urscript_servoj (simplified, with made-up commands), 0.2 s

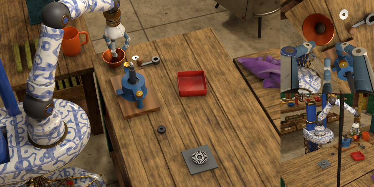R joints -40 26 -1 95 -1 59 96, 426 303 926, 1 -1 -100, 57 -82 1, 51, tips 0 -41 147, 26 15 147, -26 15 147. Torso joints 465. Base. Camera 179 -1192 2295, 15 66 -74, 96 -27 -5
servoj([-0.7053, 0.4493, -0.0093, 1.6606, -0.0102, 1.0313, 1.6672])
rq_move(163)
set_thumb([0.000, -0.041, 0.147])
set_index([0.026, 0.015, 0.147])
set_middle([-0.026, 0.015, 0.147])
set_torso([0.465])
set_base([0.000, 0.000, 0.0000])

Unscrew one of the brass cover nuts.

servoj([-0.7303, 0.4353, -0.0660, 1.6654, 0.0102, 1.0480, 1.8746])
rq_move(183)
set_thumb([0.000, -0.031, 0.147])
set_index([0.023, 0.013, 0.147])
set_middle([-0.023, 0.013, 0.147])
set_base([0.000, 0.000, -0.0003])
